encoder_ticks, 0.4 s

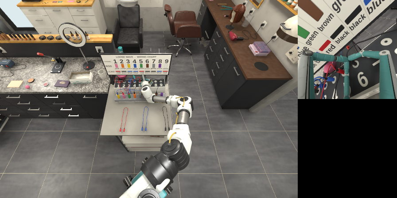R joints 48 61 -80 77 -9 -48 -84, 730 -618 1028, 74 -54 -41, -47 2 -88, 0, tips 0 -3 165, 8 4 166, -6 1 165. Torso joints 532. Base. Head -42 57. Camera 26 -57 2043, 40 -35 -85, -66 -75 0
2595,2742,1136,2919,1948,1502,1090,0,0,-3,165,8,4,166,-6,1,165,532,0,0,2048,1576,2702

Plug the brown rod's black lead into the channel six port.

2589,2750,1137,2940,1943,1488,1094,26,0,-19,168,16,10,168,-16,9,167,532,0,0,2048,1577,2702
